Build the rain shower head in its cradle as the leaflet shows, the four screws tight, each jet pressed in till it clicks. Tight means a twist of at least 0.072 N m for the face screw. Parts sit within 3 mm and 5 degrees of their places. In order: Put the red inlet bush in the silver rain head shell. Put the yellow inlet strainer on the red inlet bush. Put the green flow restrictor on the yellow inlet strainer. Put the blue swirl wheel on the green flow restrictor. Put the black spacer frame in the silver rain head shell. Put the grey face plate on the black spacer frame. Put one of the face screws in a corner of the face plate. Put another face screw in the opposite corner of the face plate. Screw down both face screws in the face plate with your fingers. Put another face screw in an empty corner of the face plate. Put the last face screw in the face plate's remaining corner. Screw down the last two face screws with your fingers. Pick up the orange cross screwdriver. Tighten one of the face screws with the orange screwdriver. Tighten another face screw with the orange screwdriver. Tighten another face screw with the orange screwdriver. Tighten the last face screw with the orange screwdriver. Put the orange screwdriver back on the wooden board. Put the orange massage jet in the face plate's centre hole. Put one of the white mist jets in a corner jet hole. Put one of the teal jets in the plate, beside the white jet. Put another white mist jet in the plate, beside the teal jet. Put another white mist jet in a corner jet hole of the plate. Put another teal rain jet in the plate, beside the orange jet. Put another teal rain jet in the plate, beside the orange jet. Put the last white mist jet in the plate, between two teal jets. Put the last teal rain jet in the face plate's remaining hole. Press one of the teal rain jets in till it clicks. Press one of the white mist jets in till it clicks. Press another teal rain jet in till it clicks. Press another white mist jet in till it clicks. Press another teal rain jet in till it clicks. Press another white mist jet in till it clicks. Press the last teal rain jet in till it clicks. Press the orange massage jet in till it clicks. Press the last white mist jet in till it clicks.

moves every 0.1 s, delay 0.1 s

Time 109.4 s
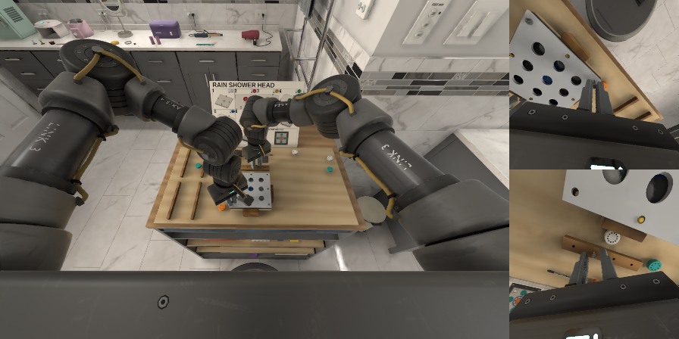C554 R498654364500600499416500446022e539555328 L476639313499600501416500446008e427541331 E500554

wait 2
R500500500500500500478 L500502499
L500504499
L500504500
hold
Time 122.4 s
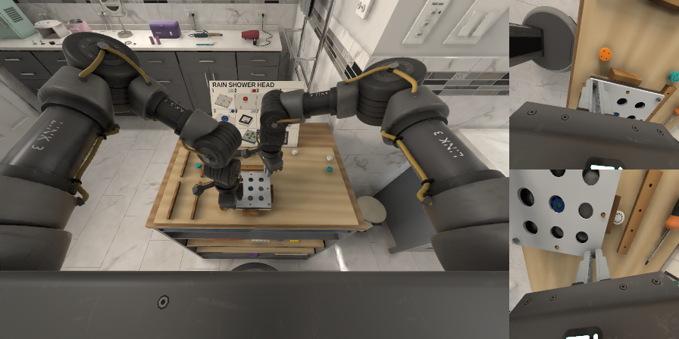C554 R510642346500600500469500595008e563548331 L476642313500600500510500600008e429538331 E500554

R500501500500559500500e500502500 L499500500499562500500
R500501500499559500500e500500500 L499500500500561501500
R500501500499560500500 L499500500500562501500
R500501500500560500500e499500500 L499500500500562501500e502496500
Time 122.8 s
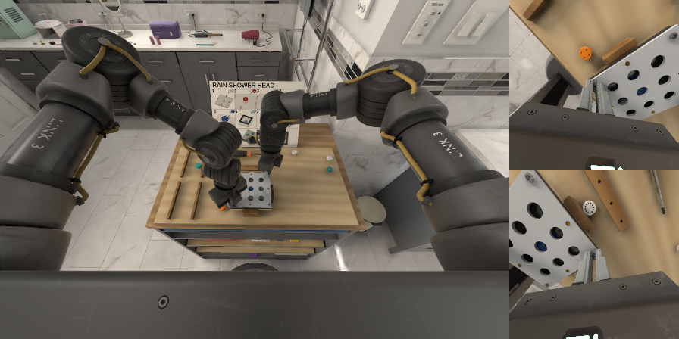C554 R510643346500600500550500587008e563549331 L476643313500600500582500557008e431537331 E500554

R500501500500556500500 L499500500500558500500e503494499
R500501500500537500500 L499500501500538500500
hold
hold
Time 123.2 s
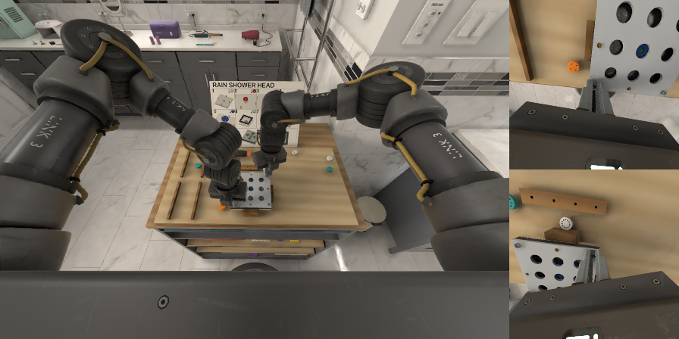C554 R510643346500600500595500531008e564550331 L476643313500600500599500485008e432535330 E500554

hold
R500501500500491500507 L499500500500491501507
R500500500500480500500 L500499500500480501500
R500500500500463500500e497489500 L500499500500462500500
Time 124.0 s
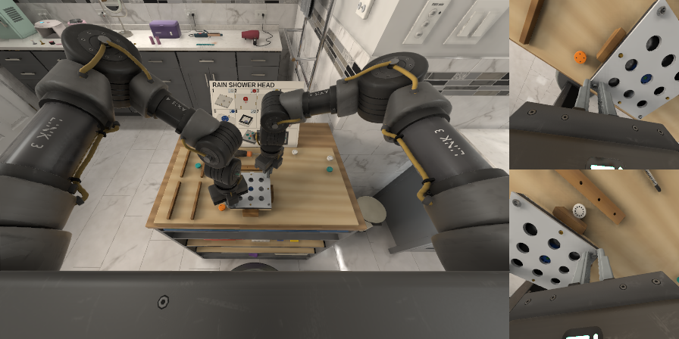C554 R510643345500600500556501583015e562545331 L476643313500600500586500550015e431537330 E500554

R500500500500441500500 L500500500501439500500
R500500499500441500500e492485498 L500500500501439500500
R500500500501440500500 L500500499500438500500
R500499500501439500500 L500500499500438500500e497504501
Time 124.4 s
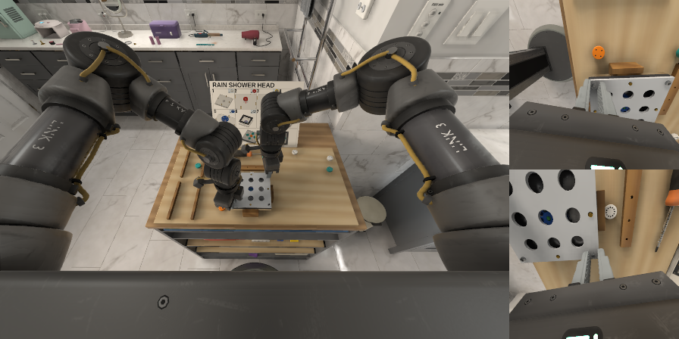C554 R510643345500600499475501597015e559539331 L476643313500600500517500599015e429539331 E500554

R500499500500440501500 L500500500500439500500
R500500500500440500500e497494499 L500500500500439500500
R500500500500441500500 L500500500500438500500
R500500500500441500500e500500500 L501500500500439500500e499503500
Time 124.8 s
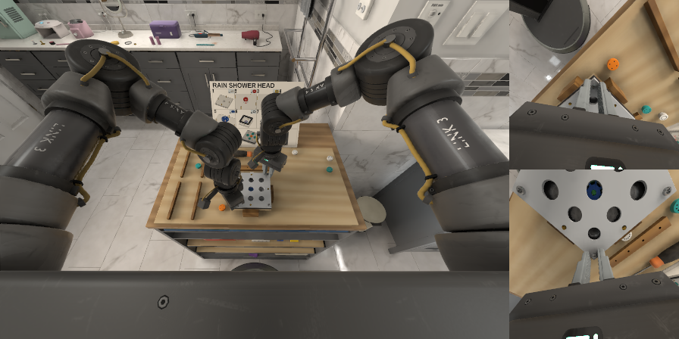C554 R510643346500600500410500544015e556535330 L476643313500600500435500576015e428542331 E500554

R500500500500441500500 L500500500500439500500
R500500499500440500500e500500500 L500500500500439500500
R500499499500440500500e501500500 L500500500500438500500
R500500500500440501500e501500500 L500500500501438500500
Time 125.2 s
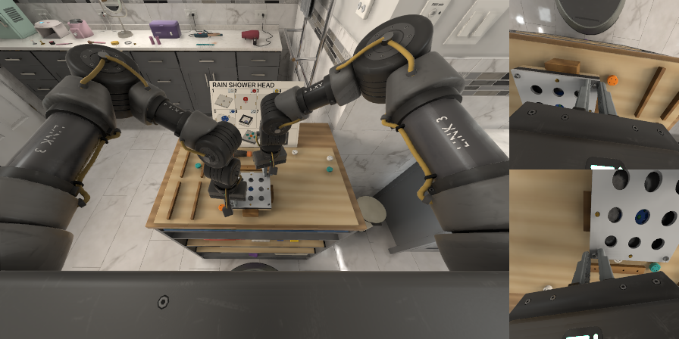C554 R510643345500600500407500463015e555534330 L476643313500600500400500500015e426543331 E500554

R500500500500440500500e501501500 L500500500500438500500
R500500500500440500500 L500500499500438500500
R500500500500440500500e501500500 L500500500500438500500
R500500500500440500500e503502501 L500499500500439500500
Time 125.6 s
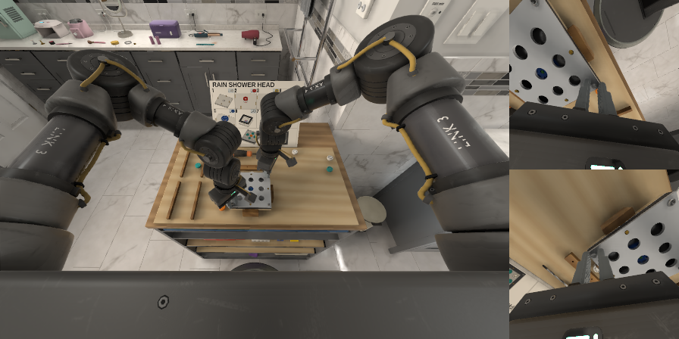C554 R509642345500600500467500406015e555533329 L476642313500600500437500423015e426545331 E500554

R500500500500440501500e502503501 L500500500500439500500
R500500500500440500500e500500500 L500500500500439500500
R501500500500440500500 L500500500500438500500
R500500499500440500500 L500500500500438500500e500502500
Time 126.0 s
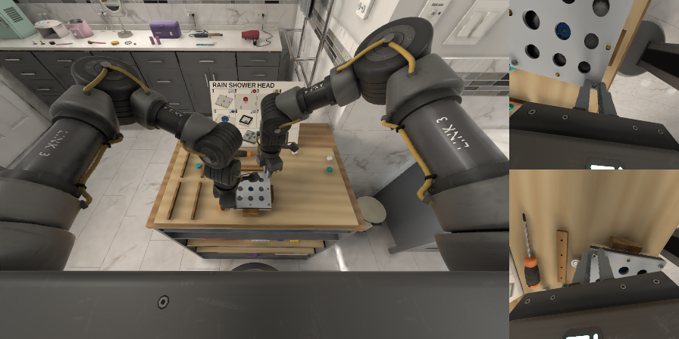C554 R510643346500600500549500413015e555534330 L476643313500600501518501402015e425548331 E500554

R500499500500444500500e494491498 L500500499500442500500
R500499500500464500500 L500500499500463500500
L500500500500485500500
hold
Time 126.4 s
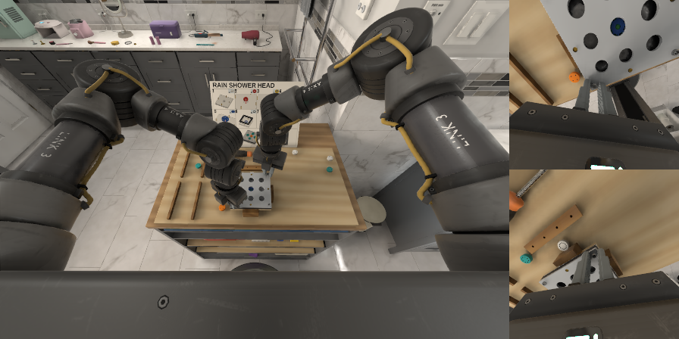C554 R510643346500600500595500468015e553532329 L476643313500600500580501440015e425549331 E500554

R500500500500500500500
hold
R499500499
hold
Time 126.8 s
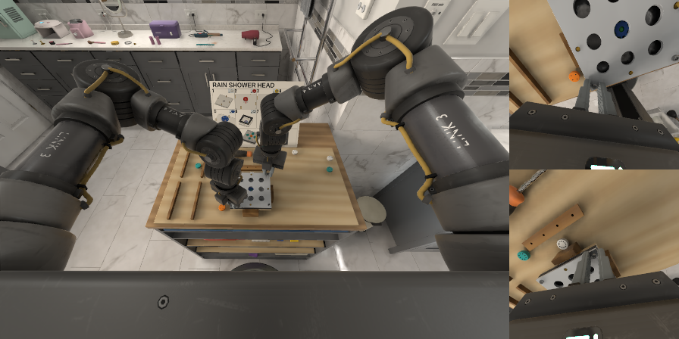C554 R510643346500600500595500470015e553531329 L476643313500600500582501442015e425549331 E500554

hold
hold
R500500499
hold
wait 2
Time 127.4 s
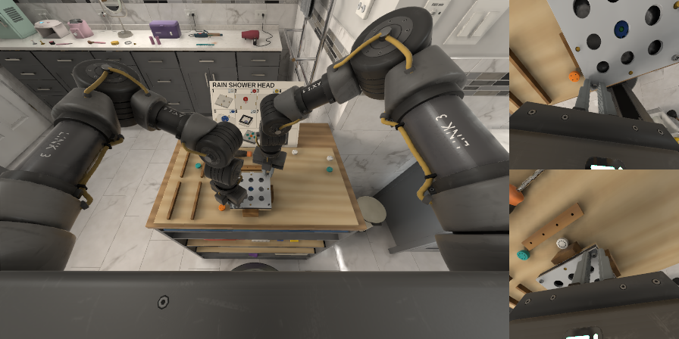C554 R510643345500600500595500470015e553531329 L476643313500600500581501442015e425549331 E500554

R500500500500509500492 L500500499500508500492
R500500500500520500500 L500500499500520500500
R500500500500537500500 L500500500500537500500
R500500500500551500500 L500500500500552500500
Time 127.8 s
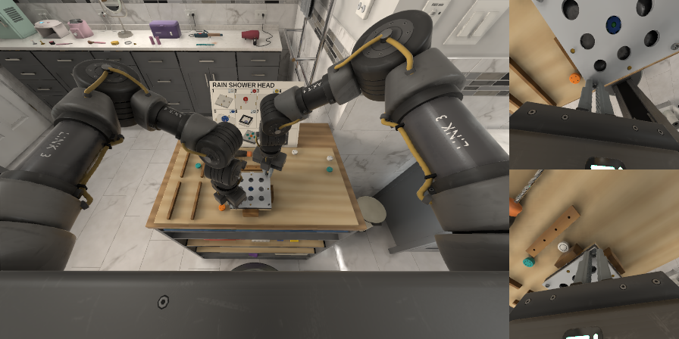C554 R509643345500600500588500452008e554532329 L476643313500600500569501428009e425549331 E500554

R500500500500558500500 L501500500500560500500e503493500
R500500500500560500500 L501500500500562500497
R500500500500559500497e508512502 L501500500500561500500
R500500500500559500500 L501500500500561500500
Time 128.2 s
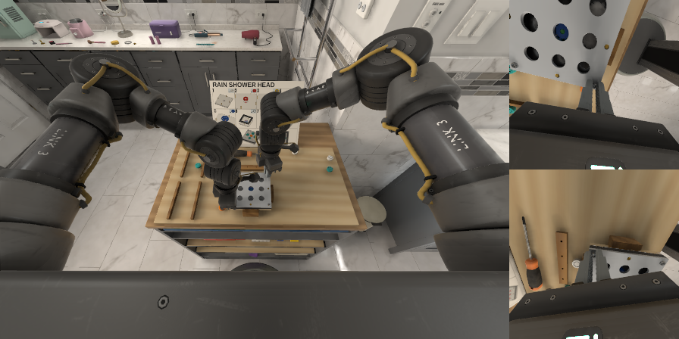C554 R509643345500600500525500403008e558538330 L476643313500600500493500400008e426546331 E500554

R500500500500559500500 L501500499500561500500
R500500500500560500500 L501500499500562500500e502495500
R501500500500560500500 L501500499500562500500
R501500499500560500500 L501500499500561500500
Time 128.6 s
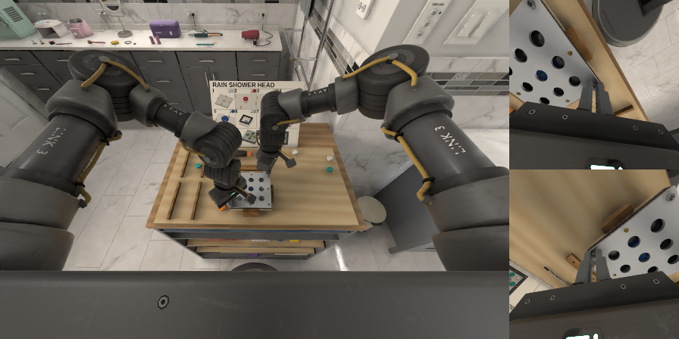C554 R509643345500600500445500417008e561543331 L476643313500600500419500441008e426545331 E500554

R500500499500560500500 L500500499500562500500e502493500
R500500499500560500500 L500500498500562500500
R500500499500559500500e502503501 L500500498500561500500
R500500499500560500500e500499500 L500500498500561500500
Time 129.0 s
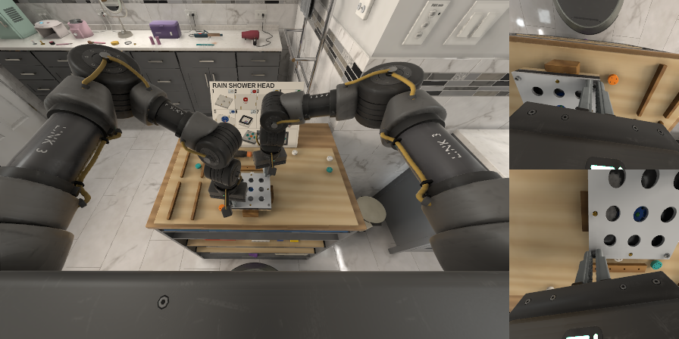C554 R509643345500600500401499487008e563550331 L476643313500600500403500524008e427543331 E500554

R500500499500560500500e499495500 L500500498500562500500
R500500499500560500500 L499500499500562500500
R500500499500560500500e499498500 L499500499500562500500
R500500499499560500500 L499500499500561500500
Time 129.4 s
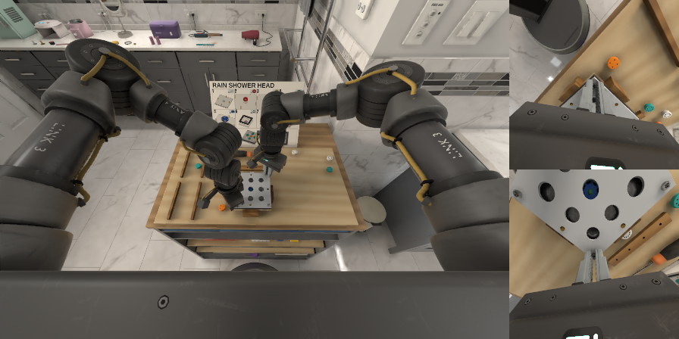C554 R510643345500600500425500566008e563549331 L476643313501600500456500590008e428541331 E500554

R500500499499560500500e499498500 L499500499500561501500e504493500
R500500499500559500500e500499500 L499500499500561501500
R499500499500559500500e500497501 L499500500500562500500
R499500500500560500500e500503500 L499500500500562500500
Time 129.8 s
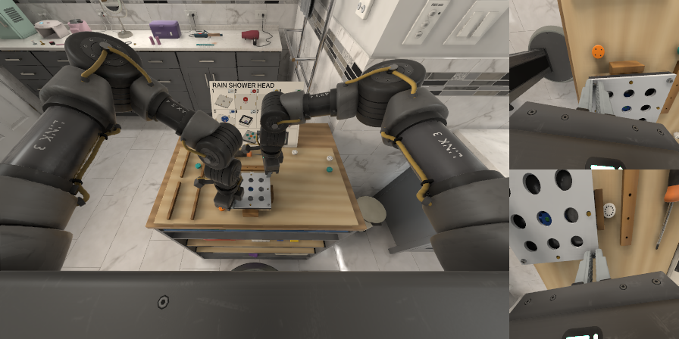C554 R510643345500600500499500600008e563549331 L476643313500600500541500591008e430539331 E500554

R499500500500560500500e500499501 L499500500500561500500
R499500500500560500500e499499500 L499500500500561501500
R499501500500560500500 L499500500500561501500
R499501500500556500500 L499500501500558500500
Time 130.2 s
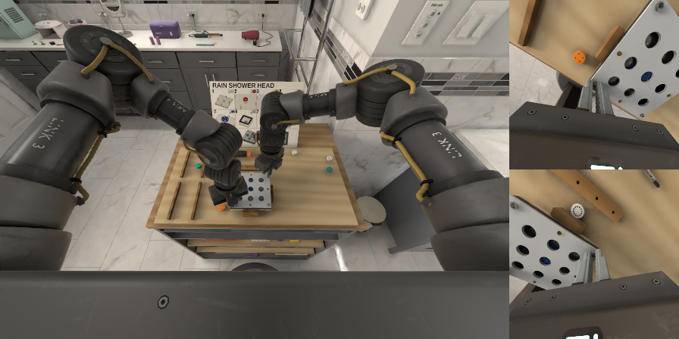C554 R510643345500600500575500567008e563549331 L476643313500600500596500528008e431537331 E500554

R500501500500537500500 L499500501500538500500
L499500501500515500500
hold
R500501501500500500500
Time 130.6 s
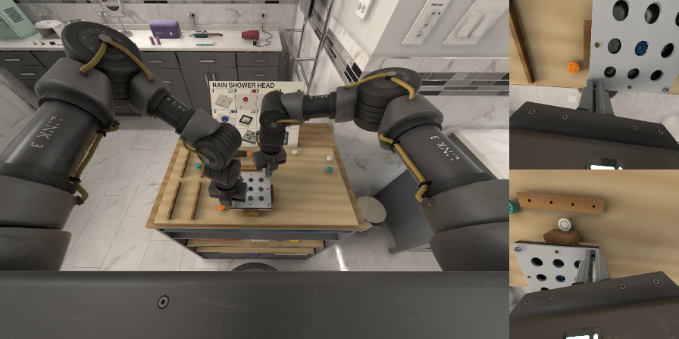C554 R510643345500600500596500529008e564552331 L476643313500600500599500483008e431536330 E500554

hold
R500500501500495500507 L500500500500495501507
R500500501500487500500 L500500500500486501500e503497500
R500500501500472500500e498491501 L500499500500471500500
R500500501500456500500 L500499501500455500500
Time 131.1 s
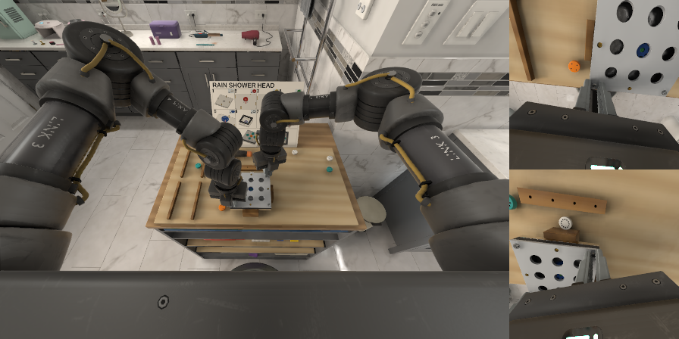C554 R510643345500600500593500537009e564552331 L476643313500600500600500491015e432535330 E500554

R499499500500445500500 L500500500500444500500
R499500499500441500500e496486500 L500500500500439500500
R500500499500440500500 L500500499500438500500
R501500500500440500500 L500500500500438500500e499502500
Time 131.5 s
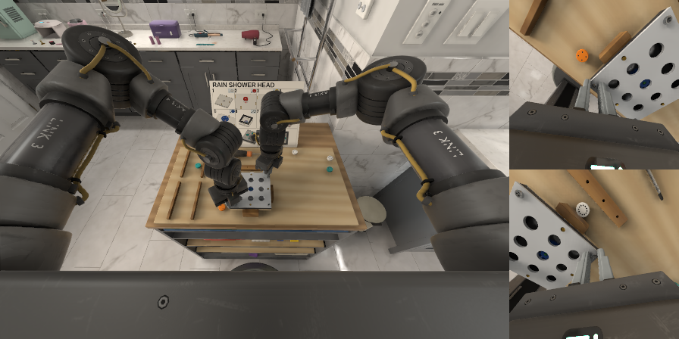C554 R509643345500600500547500588015e562547331 L476643313500600499580501560015e430537330 E500554

R500500500500440500500 L500500500500439500500
R500500500500440501500e492483498 L501500500501438500500
R499500500500440501500 L500500500500438500500
R500500499500440500500 L500500500500438500500
